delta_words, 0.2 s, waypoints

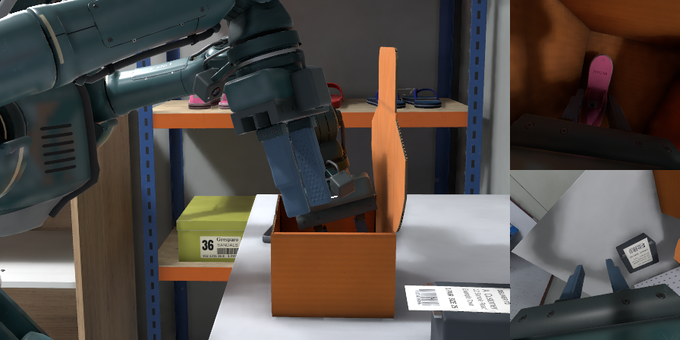R 47 143 664, 27 95 -14, 47 0 88, 40. L 133 310 986, 27 96 -2, -96 27 7, 40. Base. Camera 346, 0 17 99, 100 1 0

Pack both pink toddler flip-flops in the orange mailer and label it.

R right 0 L right 1 down 7 tipaway 0 close 4 B500500500
